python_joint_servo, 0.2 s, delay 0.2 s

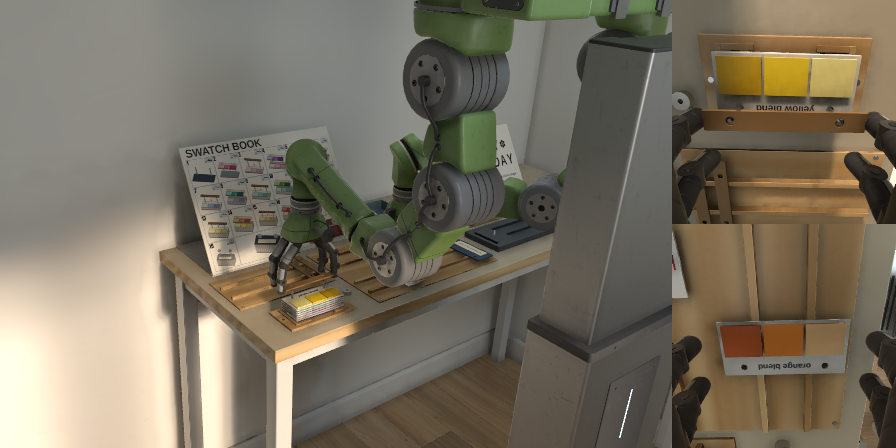R joints -22 -17 51 70 134 129 -26, 434 -58 43, 0 0 -100, -100 -2 0, 125, tips 18 -70 146, 18 70 147, -18 70 147, -18 -70 147. L joints 0 -10 34 87 122 145 33, 448 200 62, -1 0 -100, -2 100 0, 116, tips 18 67 146, 18 -65 146, -18 -60 147, -18 59 147. Torso joints 760. Base. Camera -585 902 711, 73 -56 -39, -59 -81 4
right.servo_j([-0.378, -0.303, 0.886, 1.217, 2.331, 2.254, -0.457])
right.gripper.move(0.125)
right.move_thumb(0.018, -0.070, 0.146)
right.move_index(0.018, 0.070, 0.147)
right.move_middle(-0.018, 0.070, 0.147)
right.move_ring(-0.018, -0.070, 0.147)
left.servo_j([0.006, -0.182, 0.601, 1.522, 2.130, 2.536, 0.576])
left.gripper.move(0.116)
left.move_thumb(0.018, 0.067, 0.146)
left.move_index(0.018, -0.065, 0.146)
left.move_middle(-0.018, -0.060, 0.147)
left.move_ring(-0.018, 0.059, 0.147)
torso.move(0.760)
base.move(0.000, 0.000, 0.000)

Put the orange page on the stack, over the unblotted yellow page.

right.servo_j([-0.378, -0.277, 0.817, 1.210, 2.383, 2.170, -0.404])
right.gripper.move(0.124)
right.move_ring(-0.018, -0.069, 0.147)
left.servo_j([0.006, -0.163, 0.537, 1.530, 2.191, 2.457, 0.636])
left.gripper.move(0.102)
left.move_thumb(0.018, 0.064, 0.147)
left.move_index(0.018, -0.060, 0.147)
left.move_middle(-0.018, -0.062, 0.147)
left.move_ring(-0.018, 0.060, 0.147)
